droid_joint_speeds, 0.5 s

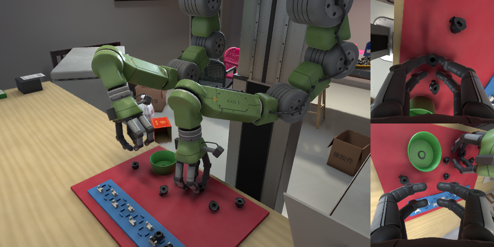R joints -3 -19 67 66 149 146 45, 462 -66 110, -2 43 -90, -2 90 43, 17, tips 18 -17 130, 18 16 131, -18 16 131, -18 -17 130. L joints -24 -30 65 71 50 -142 -89, 389 81 27, -2 10 -99, 98 22 0, 19, tips 18 18 146, 18 -17 147, -18 -18 147, -18 16 146. Torso joints 702. Base. Camera 808 474 508, -62 -64 -45, -72 70 0

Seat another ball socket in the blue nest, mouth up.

[0.00, -0.01, 0.00, 0.01, 0.00, 0.00, 0.00, 0.87, 0.000, 0.000, 0.000, 0.000, 0.000, 0.000, 0.000, 0.000, 0.000, 0.000, 0.000, 0.000, 0.00, -0.02, 0.03, 0.00, 0.02, -0.03, 0.02, 1.00, 0.000, -0.049, -0.027, 0.000, 0.069, -0.045, 0.000, 0.073, -0.042, 0.000, -0.068, -0.043, 0.000, 0.000, 0.000, 0.000]
